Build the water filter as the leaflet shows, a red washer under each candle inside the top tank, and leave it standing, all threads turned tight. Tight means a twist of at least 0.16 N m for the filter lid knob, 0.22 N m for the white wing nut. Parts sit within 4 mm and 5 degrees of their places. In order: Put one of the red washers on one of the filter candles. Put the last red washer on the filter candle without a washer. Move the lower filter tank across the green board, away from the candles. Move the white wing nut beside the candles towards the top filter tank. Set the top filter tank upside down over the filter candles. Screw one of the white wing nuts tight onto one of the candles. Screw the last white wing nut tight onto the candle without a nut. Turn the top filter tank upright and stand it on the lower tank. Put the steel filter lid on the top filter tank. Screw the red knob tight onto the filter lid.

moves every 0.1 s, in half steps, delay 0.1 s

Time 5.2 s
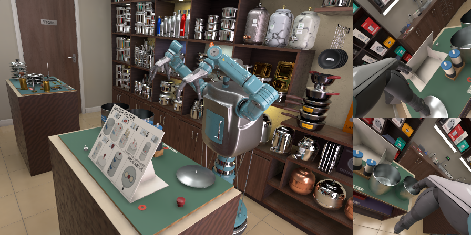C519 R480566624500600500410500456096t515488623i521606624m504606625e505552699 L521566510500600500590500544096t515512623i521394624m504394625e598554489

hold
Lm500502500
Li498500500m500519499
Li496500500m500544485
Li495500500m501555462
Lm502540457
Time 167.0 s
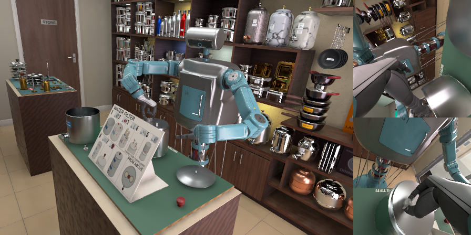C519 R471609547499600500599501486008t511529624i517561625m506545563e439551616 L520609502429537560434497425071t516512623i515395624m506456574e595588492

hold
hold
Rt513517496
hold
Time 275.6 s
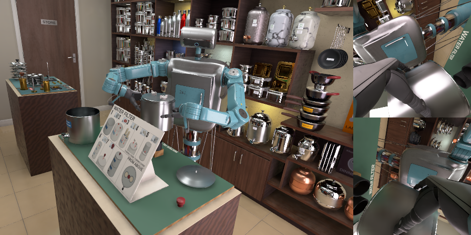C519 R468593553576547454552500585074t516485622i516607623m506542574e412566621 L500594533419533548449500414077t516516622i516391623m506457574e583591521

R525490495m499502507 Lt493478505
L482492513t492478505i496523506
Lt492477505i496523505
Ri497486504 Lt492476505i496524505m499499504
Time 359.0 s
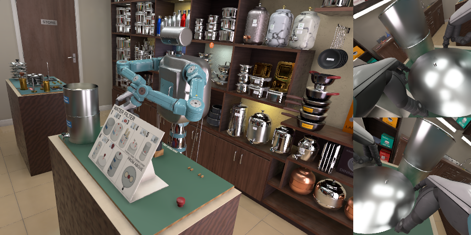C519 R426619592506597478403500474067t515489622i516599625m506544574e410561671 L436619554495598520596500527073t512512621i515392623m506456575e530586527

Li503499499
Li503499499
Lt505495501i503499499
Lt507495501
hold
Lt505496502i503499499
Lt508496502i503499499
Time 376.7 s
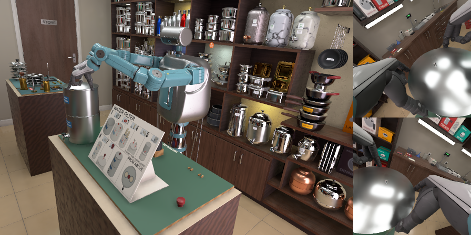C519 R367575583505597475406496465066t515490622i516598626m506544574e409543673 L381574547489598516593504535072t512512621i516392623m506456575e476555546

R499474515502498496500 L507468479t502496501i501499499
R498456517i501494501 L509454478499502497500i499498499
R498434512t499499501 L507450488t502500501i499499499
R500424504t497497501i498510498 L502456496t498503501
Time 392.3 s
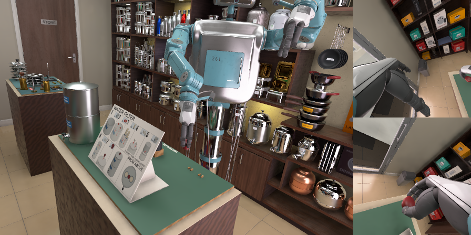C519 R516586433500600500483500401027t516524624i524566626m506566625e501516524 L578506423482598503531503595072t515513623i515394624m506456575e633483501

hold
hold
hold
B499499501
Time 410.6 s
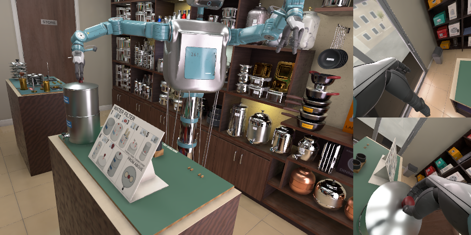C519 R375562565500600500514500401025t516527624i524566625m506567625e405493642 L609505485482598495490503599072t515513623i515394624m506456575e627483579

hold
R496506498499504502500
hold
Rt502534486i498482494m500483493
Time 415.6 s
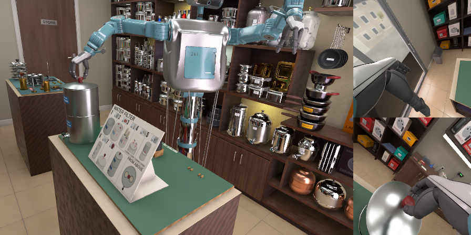C519 R375562564500600499418500443025t515528624i524567625m505568624e408490647 L608505485482598495490503599072t515513623i515394624m506456575e627483579

R500506500501602498500
R500506500501616498500e472530408
R500508500501622498500
R500508500503622499500
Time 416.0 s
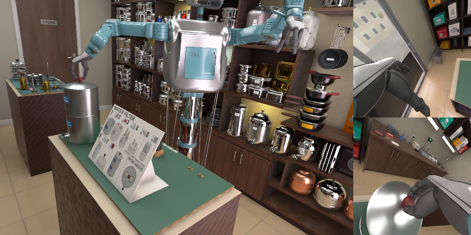C519 R375562564500600499401501514025t515528624i524567625m506568625e403495635 L608505485482598495490503599072t515512623i515394624m506456575e627483578

R502508501503622499500e493516399
R502508501503622499500e500516407
R502506501501622498500e504508412
R502506501501622498500
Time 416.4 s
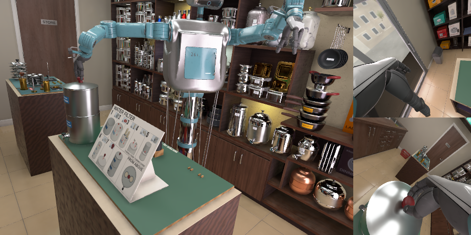C519 R375562564499600499448500585025t515528624i524567625m506568624e401499614 L608506485482598495490503599072t515513623i515394624m506456575e627483578

R502508501501622498500
R502508501501622498500
R502508501500622500500
R502508501500622500500
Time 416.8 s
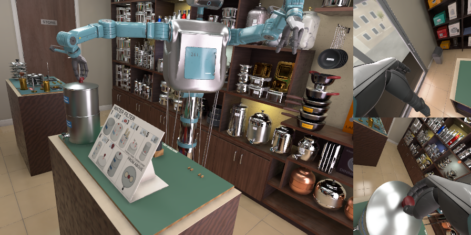C519 R375562564500600500533500594025t515528624i524567625m506568624e403498599 L608506485482598495490503599072t515513623i515394624m506456575e627483578

R501506498498622499500
R501506498498622499500
R501506498498622499500
R501508498498622499500e484506582
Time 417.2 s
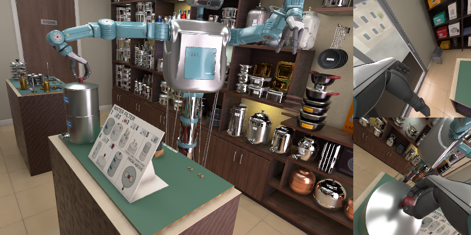C519 R375562565500600500594500534025t515527624i524567625m506568624e404499595 L608506485482598495490503599072t515513623i515394624m506456575e627483578

R501508498498622499500e482510619
R501508498498622499500e490512638
R499508497498622499500e501506639
R499506497498622499500e513494634
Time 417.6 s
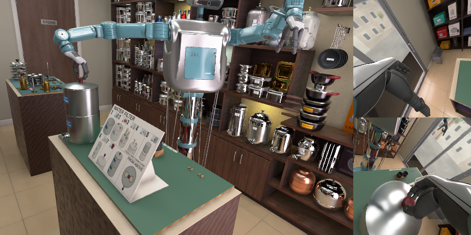C519 R375563565500600501586501450025t515527624i524567624m506567624e401500617 L608505485482598495490503599072t515513623i515394624m506456575e627483578

R499506497498624499500
R499506497498612499500
R498506499498592499500e522452561
R499506497496564498500
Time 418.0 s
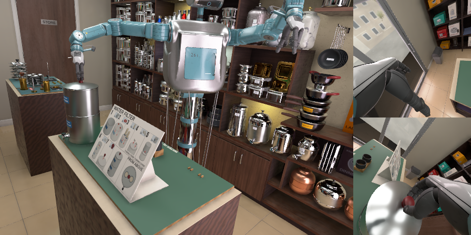C519 R375563565500600501521501402025t515527624i524567624m506568624e405494641 L609505485482598495490503599072t515513623i515394624m506456575e626484578

hold
R498506499498508499500
R499506497500502500500
hold
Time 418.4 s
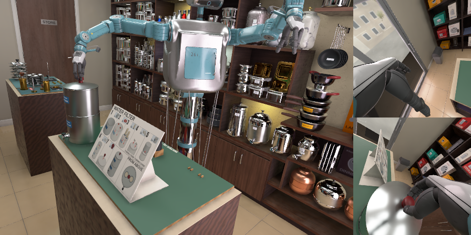C519 R375563564501600500500500400025t515527624i524567624m506568624e407489645 L608506485482598495490503599072t515513623i515394624m506456575e627483578

hold
R496504498500498500500t502521494i499491498m500490497
R496502498500496500500t501500500i500499500m500499500
R496502498499492502500t500499500i500501500m500501500
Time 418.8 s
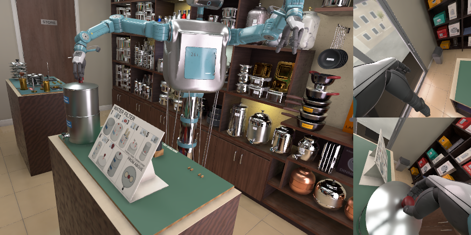C519 R375563564501600500501500400026t515527624i524567625m507568625e407489645 L609506485482598495490503599072t515513623i515394624m506456575e627483578

R498500499499486502500t499499500i500501500m500501500
R497500501500466500500t499499500i500502500m500502500
R498500499500440500500t499499500i500503500m500503500
R500500500500412500500t500494500i499507500m500506500e480548440 Le500502500
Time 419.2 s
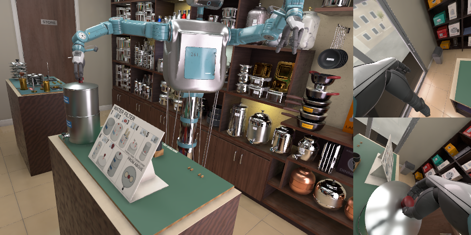C519 R375563564500600500520500402031t515524624i524570625m507570625e406492644 L608505485482598495490503599072t515513623i515394624m506456575e627483578

R500500500500392500500t500495500i499507500
R499500497502382501500t500497500i500503500m500502500
R501502498502380501500i500499500
R501500498502380501500
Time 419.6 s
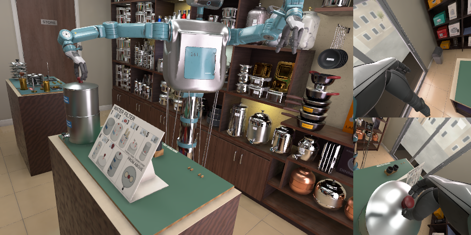C519 R375563564500600500583500445041t515519624i524576625m507575625e401499626 L608505485482598495490503599072t515513623i515394624m506456575e627484578

R501500498502380501500
R500500500502380501500
R502500501502380501500
R502502501504380502500
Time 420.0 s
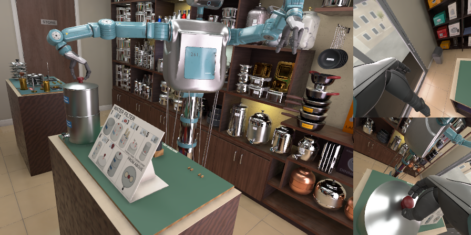C519 R375562564500600499596500528040t515519624i524574625m507574625e403499599 L608506485482598495490503599072t515513623i515394624m506456575e626484578

R499502502501380503500
R499502502501380503500
R498500499501380503500e490500536
R498500499502380501500 Le503494504
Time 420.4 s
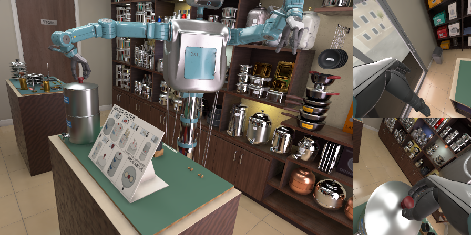C519 R375563564500600500539500592040t515519624i524574625m507574625e404498596 L608506485482598495490503599072t515513623i515394624m506456575e626484578

R500500500500382500500e489506560 Le502492501
R500500500500382500500
R500502500500380500500
R499500502500380500500
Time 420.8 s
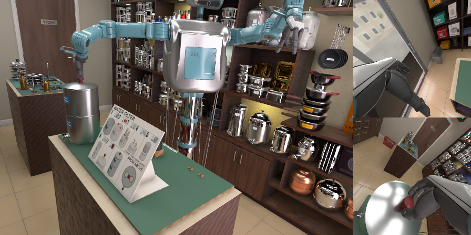C519 R375563564500600500454500589040t515519624i524574625m507574625e401498608 L608506485482598495490503599072t515512623i515394624m506456575e627483579

R502500501500382500500
R503500499500382500500
R501500498500380500500e515478603
R500498500500380500500
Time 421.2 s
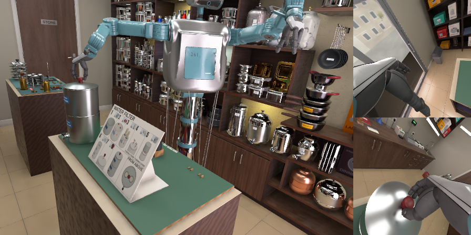C519 R375563564500600500402500522040t515519624i524574625m507574625e401494626 L608506485482598495490503599072t515512623i515394624m506456575e627483579

R501500503500384500500e527478589
R501500503498400499500
R500500500498424499500
R498500499498458499500e509490521
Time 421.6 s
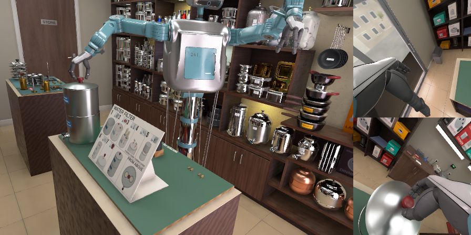C519 R375562564500600500415500447040t515519624i524574625m507574625e406489645 L608506485482598495490503599072t515513623i515394624m506456575e627483579

R496502498498484499500
R498502499
hold
R500500500500502500500t500503500i500498500m500498500
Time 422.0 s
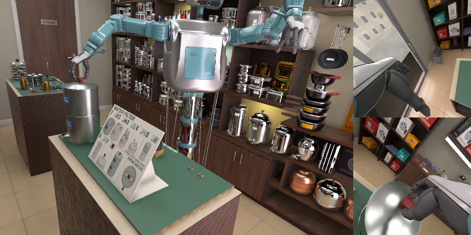C519 R375562564500600499423500436040t515519624i524574625m507574625e408488647 L608506485482598495490503599072t515513623i515394624m506456575e627483579

R500500500t500508500i500493500m500492500
Rt500502500i500498500m500498500
Rt501510498i499496499m500496499
Rt502524493i499490498m499491497
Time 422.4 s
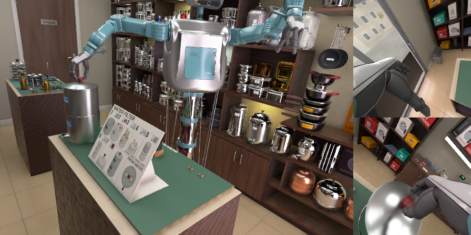C519 R375562564500600499423500437032t515523624i524570625m507570625e408488647 L608506485482598495490503599072t515513623i515394624m506456575e627483579

Rt504537485i498483495m499484493
R500500500500504500500t505536484i498482494m499483492
R500502500500530500500t505537483i498480493m500481492
R499504497500560500500
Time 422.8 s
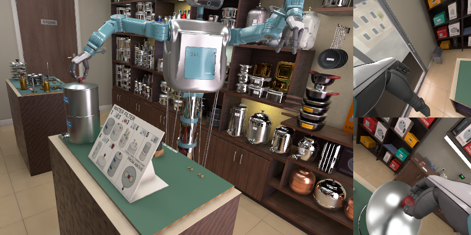C519 R375563565500600499420500440025t515528623i524568625m506569624e408488647 L608506485482598495490503599072t515513623i515394624m506456575e627483579

R499506497501590498500i497480494e477530445
R499506497501610498500i496481494
R498508499500620500500e475526403
R500508500502622501500e479526398
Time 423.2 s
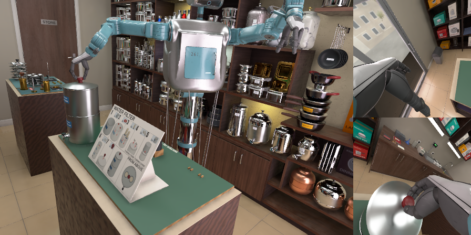C519 R375563564500600499400500503025t514528623i525567625m507569624e404493637 L609505485482598495490503599072t515513623i515394624m506456575e627483579

R499506502503622499500e489524397
R499508502501622498500
R501508503501622498500
R501508503501622498500
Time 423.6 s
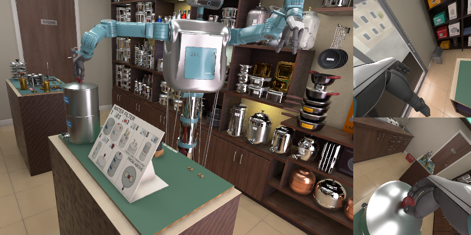C519 R375563564499600499439501579025t514528623i524567625m507569624e401497616 L608506485482598495490503599072t515513623i515394624m506456575e627483579

R501508503502622496500
R501508503501622498500
R502508501501622498500
R502508501501622498500
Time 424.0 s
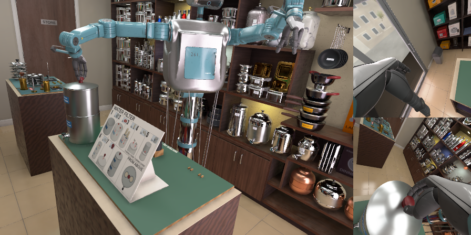C519 R375563564499600500522500597025t514528623i524567625m507569624e403498600 L608506485482598495490503599072t515513623i515394624m506456575e627483579

R500508500500622500500
R500506500500622500500t507537483m498481493
R501506498497622501500
R498508499497622501500e484502564
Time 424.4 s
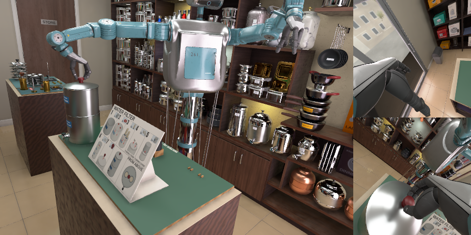C519 R375563564500600501590500545025t515528623i524567625m506568624e405499594 L608506485482598495490503599072t515513623i515394624m506456575e627483579

R498508499498622499500e480504598 Le500502500
R498508499498622499500
R499508497498622499500
R498508499498624499500e505492639
